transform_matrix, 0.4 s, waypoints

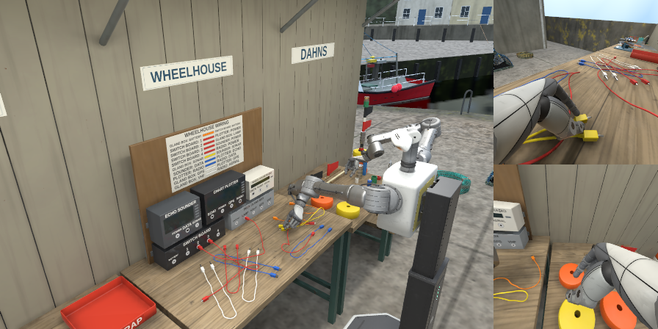R 497 -347 251, 18 39 -90, 91 -42 0, 16, tips 15 28 134, 17 74 135, 6 47 79, -11 43 71. L 649 120 25, 41 50 -76, 77 -63 0, 5, tips 16 -35 135, 17 -66 136, 7 -47 80, -11 -43 72. Base. Camera -389 1577 1168, 63 -68 -38, -74 -67 -3
right matrix: 0.379 0.909 0.176 0.497 0.822 -0.418 0.388 -0.347 0.426 -0.002 -0.905 0.251; gripper: 0.016; thumb: 0.015 0.028 0.134; index: 0.017 0.074 0.135; middle: 0.006 0.047 0.079; ring: -0.011 0.043 0.071
left matrix: 0.483 0.775 0.408 0.649 0.590 -0.632 0.502 0.120 0.647 -0.002 -0.763 0.025; gripper: 0.005; thumb: 0.016 -0.035 0.135; index: 0.017 -0.066 0.136; middle: 0.007 -0.047 0.080; ring: -0.011 -0.043 0.072
base: 0.000 0.000 0.000

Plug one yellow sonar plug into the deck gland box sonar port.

right matrix: 0.379 0.909 0.176 0.497 0.822 -0.418 0.387 -0.346 0.426 -0.002 -0.905 0.251; index: 0.016 0.074 0.135; middle: 0.007 0.047 0.079; ring: -0.011 0.044 0.071
left matrix: 0.484 0.773 0.409 0.649 0.591 -0.634 0.499 0.120 0.645 0.001 -0.764 0.023; gripper: 0.000; thumb: 0.021 -0.071 0.118; index: 0.024 -0.031 0.118; middle: 0.007 -0.047 0.075; ring: -0.011 -0.043 0.068
